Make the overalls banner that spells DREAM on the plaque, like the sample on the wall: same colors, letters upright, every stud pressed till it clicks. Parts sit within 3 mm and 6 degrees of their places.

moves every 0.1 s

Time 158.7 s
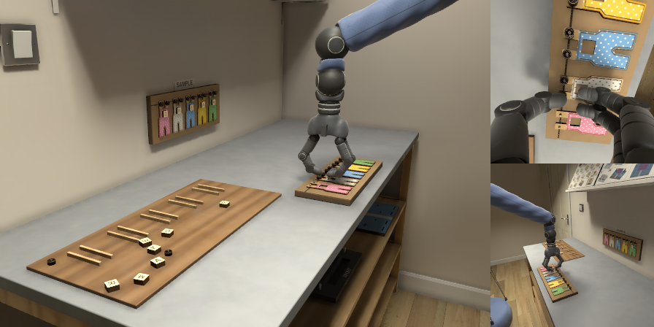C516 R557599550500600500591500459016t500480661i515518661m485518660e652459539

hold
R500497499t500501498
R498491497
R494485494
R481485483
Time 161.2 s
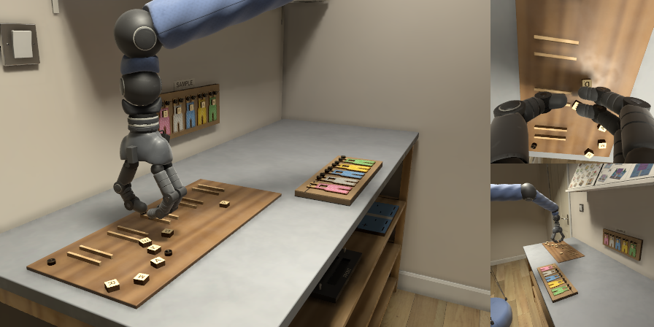C516 R448593463501600499591499459015t500480659i515518661m485518660e548465491

R450498458
R451499459
R452499460
R457499464
R463498469
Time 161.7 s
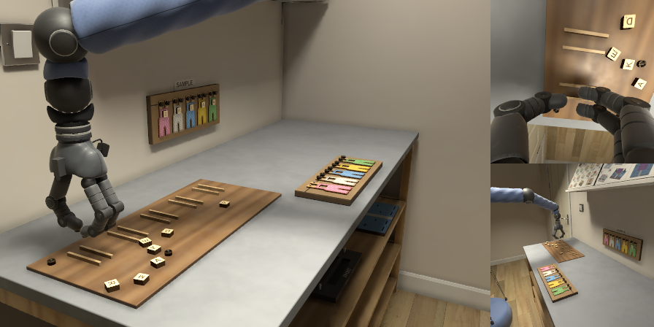C516 R423593443501600499591499459015t500480659i515518661m485518660e527471459

R468501473
R472506476e477520430
R477510480e481522430
R486511487
R495511494
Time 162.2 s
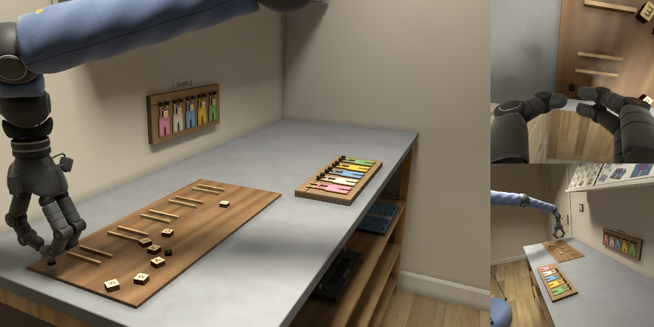C516 R410597433501600499591499460015t500480659i515518661m485518660e517480428

R501507500
R503503501
hold
hold
R504502499
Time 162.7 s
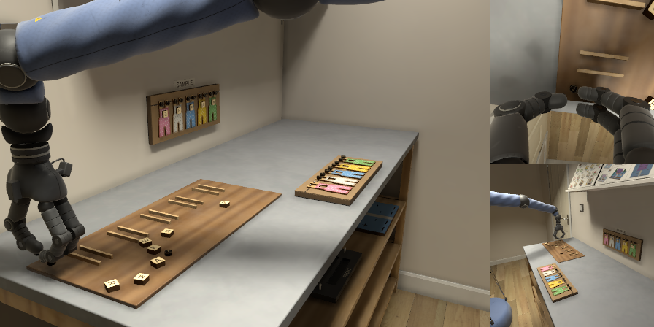C516 R409600433500600500592500460015t500480659i515518661m485518660e516482425

R504507499
R504508499
R504506499
R504503500
R504501499t500504499i500495499m500496500
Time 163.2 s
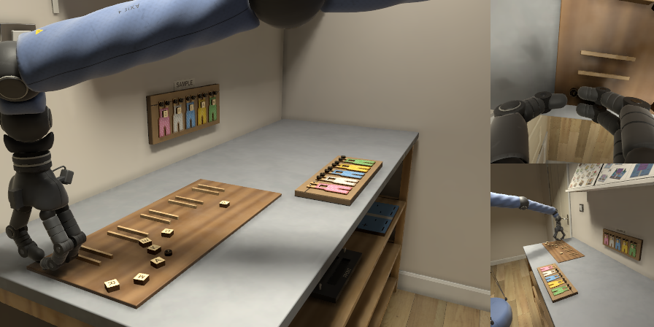C516 R410604433500600500591500460015t500480659i515518661m485518660e517485423

R504500498t500505499m500495500
R505500499t500505500i500495500
Rt500504500i500495500m500495500
Rt500498500i500500501m500495500
Rm500495500
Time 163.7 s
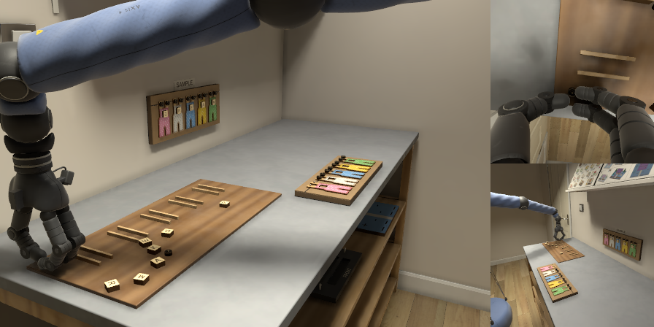C516 R410604433500600500591500460005t500484659i515514661m485510660e517486423

Rt500501499i500499499m500501500
Rt500504499i500497498m500500499
Rt500505498i500496498m500500499
Rt500503498i500497498
Rt500501499i500499499m500503500
Rt500498500i500502500m500506501
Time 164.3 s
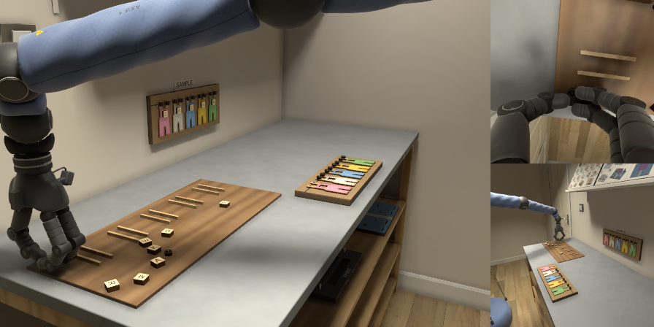C516 R410604433500600500591500460005t500485659i515514660m485510659e517486423

Rt500497500i500503500m500507501
Ri500503500
hold
hold
R504499500
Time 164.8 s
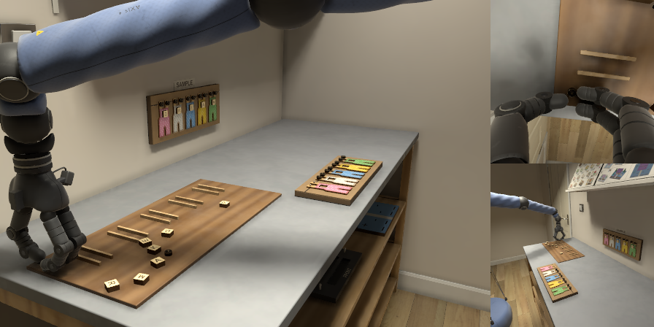C516 R410604433500600500591500460012t500482659i515517660m485517660e517486423

Rt500506500i500495500m500495500
R505498500
Rt500506500i500495500m500495500
R504498500t500499500i500500499m500495500
Rt500499499i500500499m500495500
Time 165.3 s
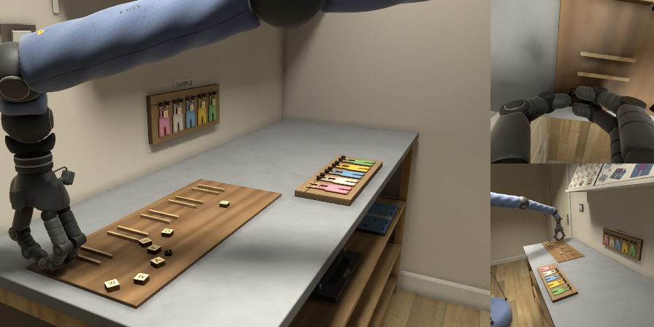C516 R410604434500600500591500460005t500485659i515514660m485510660e517485424

Rt500501499i500498499m500500499
Rt500504498i500496499m500500499
Rm500500499
hold
Ri500495498
Rt500504498
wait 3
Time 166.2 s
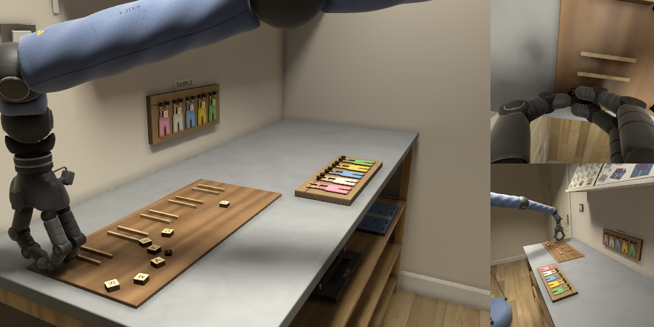C516 R410604434500600500591500460004t500486659i515514661m485509659e517486423

R504492499
R506486500
R512478507
R520473513
R528478520
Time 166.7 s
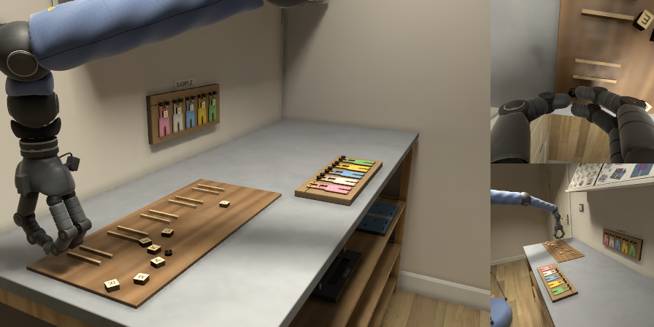C516 R413596436499600501591501460004t500486659i515514661m485509659e519475440

R535489524
R538495528e522486554
R543498532e526484554
R548498536e531488557
R552499539e536493557
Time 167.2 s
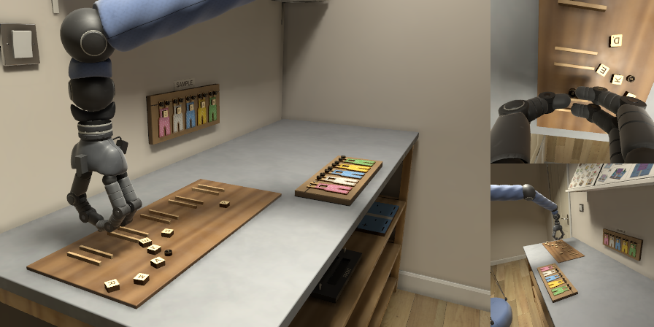C516 R434593452499600501591501460004t500486659i515514661m485509659e534464473

R553499541
R554500540
R554500540
R553499540
R553499540e542492538
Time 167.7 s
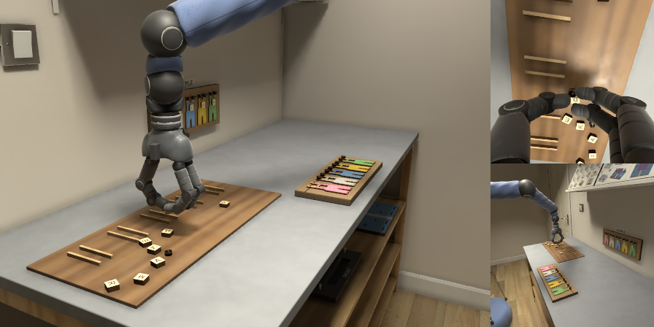C516 R463593474499600500591501460004t500486659i515514661m485509659e558460502

R553499540e543493536
R553498540e545497534
R551497540e545495531
R553501539
R552498539
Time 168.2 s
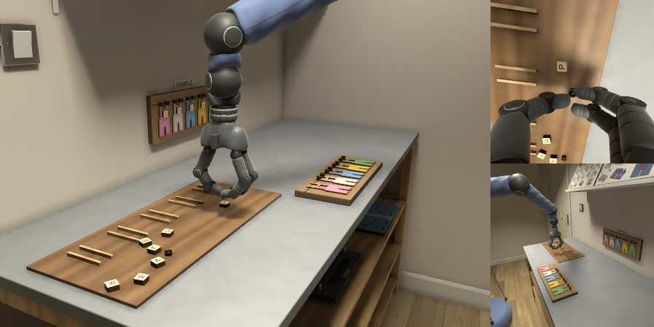C516 R491593496499600500591501460004t500486659i515514661m485509659e585456521

R553499539
R552498539e550497522
R552499539e547496518
R552499539
R551498538
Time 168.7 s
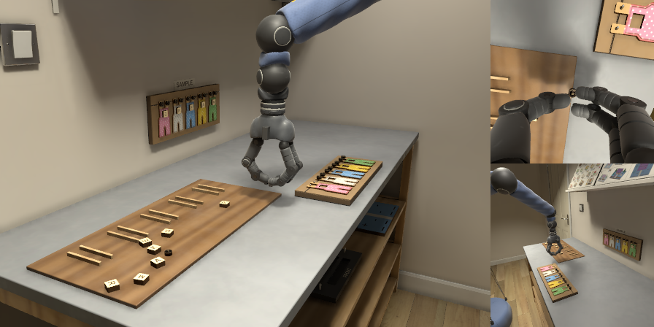C516 R519593518499600500591501460004t500486659i515514661m485509659e614453533

R551498538
R549498537e545499509
R543500532e541501507
R535501526e534509505
R523504517
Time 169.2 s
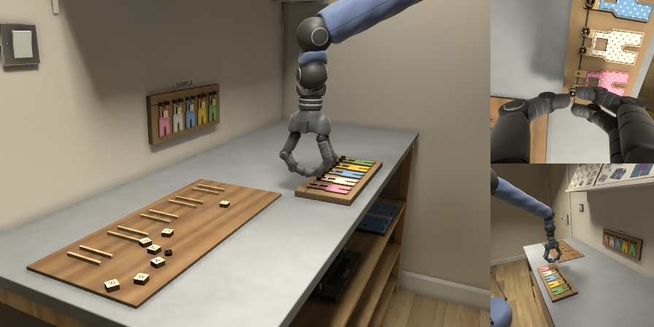C516 R543594536499600500591501460004t500486659i515514661m485509659e639454538

R514507509
R505505502
hold
hold
R501498499
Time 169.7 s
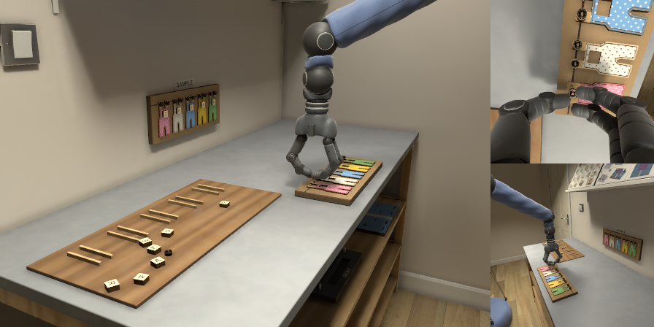C516 R547596539500600500591500460004t500486659i515514661m485509659e642456538

hold
hold
R500500501
R500502503
R501503503
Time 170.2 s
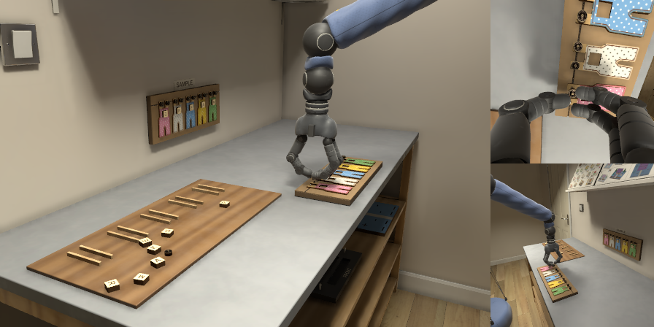C516 R547597540500600500591500459004t500486659i515514661m485509659e642456538

R501503501
R501503500
R500502499
R500501499
R500501499
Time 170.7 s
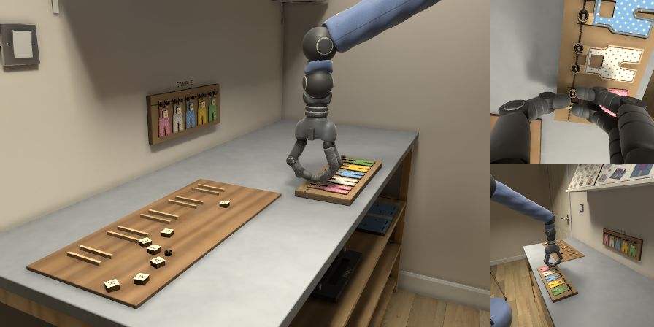C516 R547599541500600500591500459004t500486659i515514661m485509659e641457538

R500501498
hold
hold
hold
Rt500502499i500497499
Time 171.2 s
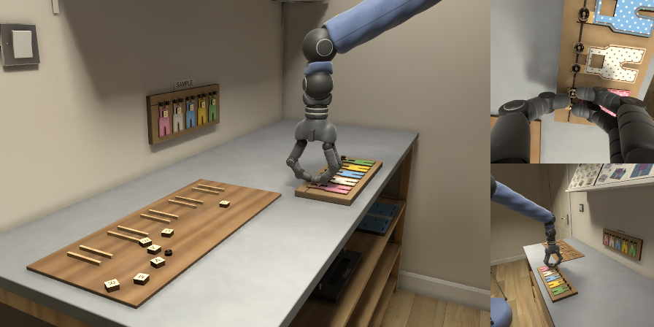C516 R547600541500600500591500459004t500486659i515514661m485509659e641458538

R500499499t500500499i500499500
Rt500498500i500502500m500502500
R501498499t500497500i500503500m500503500
R501496499t500496500i500505500m500505500
R500495499t500496500m500507500
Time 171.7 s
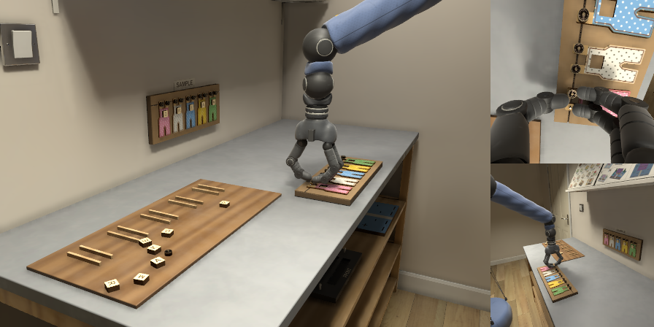C516 R547600541500600500591500459009t500483659i515517661m485512659e641458538

R501494498i500501500m500506501
R503494498
R507495499
R511497500i500500499
R511499500m500501500
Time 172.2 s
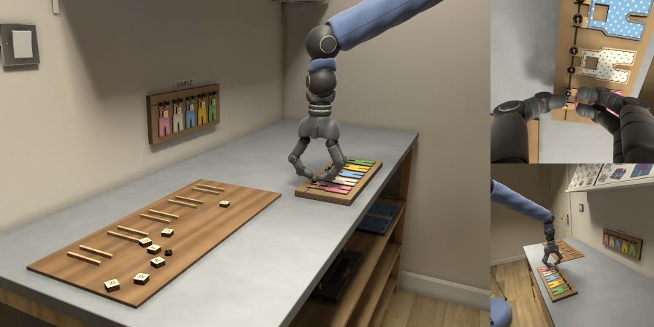C516 R550598541500600500591500459015t500480659i515518661m485517660e645457538

R508501499
R504503499
R502505499t500501499
R501507499
R502509499t500500501
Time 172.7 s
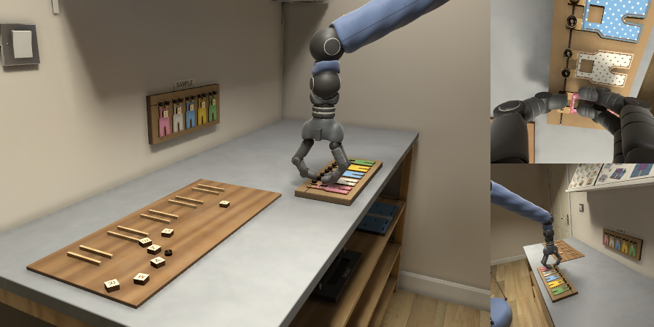C516 R552600541499600500591501460014t500481657i515518660m485518660e646458539

R502509498
R503506498
R504500498t500498505
R504493498t500497505
R503493498t500497505
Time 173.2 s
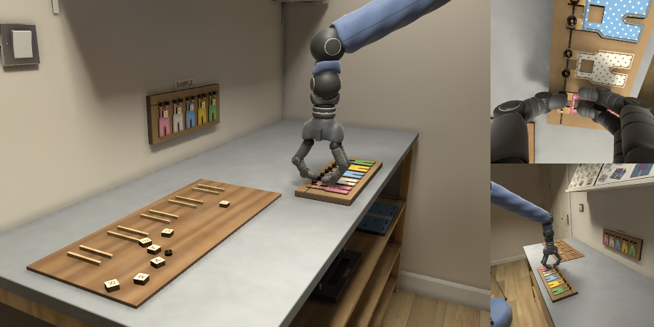C516 R552600541499600500591501460015t500481658i515518660m485518660e647458539

hold
Rt500501499
hold
R499497499t500501498
R498491497e497494500
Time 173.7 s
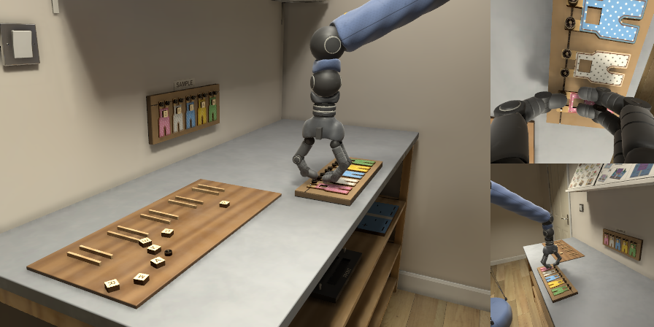C516 R552599541500600500591500459015t500480659i515518660m485518660e647458539

R495485493e496492500
R484485480500498500500
R473490467500496500500
R463494457500493500500
R458496452500490500500e452498493
